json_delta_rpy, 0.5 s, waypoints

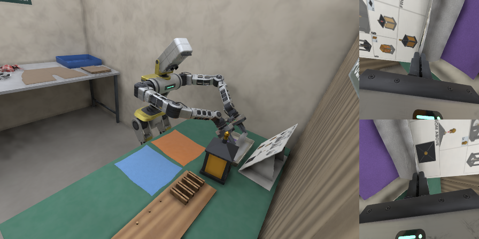R 672 11 936, 77 2 -64, 64 1 77, 3. L 669 216 935, 77 1 -64, -64 -1 -77, 2. Base. Camera 915 -967 1596, -50 71 -50, 77 63 13

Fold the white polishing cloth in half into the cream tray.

{"right": {"position": {"x": -30.4, "y": -1.2, "z": -28.7}, "rotation": {"roll": -0.4, "pitch": 5.3, "yaw": 0.0}, "grip": 0.04}, "left": {"position": {"x": -30.8, "y": -0.1, "z": -27.9}, "rotation": {"roll": -0.1, "pitch": 5.1, "yaw": -0.1}, "grip": 0.00}, "base": {"forward": -0.1, "left": 0.0, "turn_left": 0.0}}
